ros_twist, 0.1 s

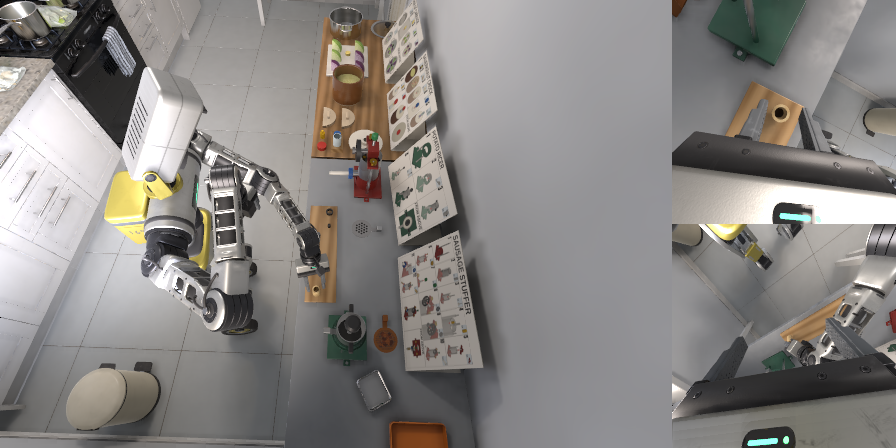R 260 -120 380, 0 1 -100, 50 87 1, 110. L 444 -246 95, 5 -50 -87, -100 -9 0, 44. Base. Camera 436 -575 1161, 9 47 -88, 99 -14 3

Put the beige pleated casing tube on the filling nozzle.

right_twist: {linear: {x: 0.000, y: 0.000, z: 0.000}, angular: {x: 0.00, y: 0.00, z: 0.00}}
right_gripper: {position: 0.110}
left_twist: {linear: {x: 0.002, y: 0.001, z: -0.040}, angular: {x: 0.00, y: 0.00, z: 0.00}}
left_gripper: {position: 0.044}
cmd_vel: {linear: {x: 0.000, y: 0.000}, angular: {z: 0.00}}
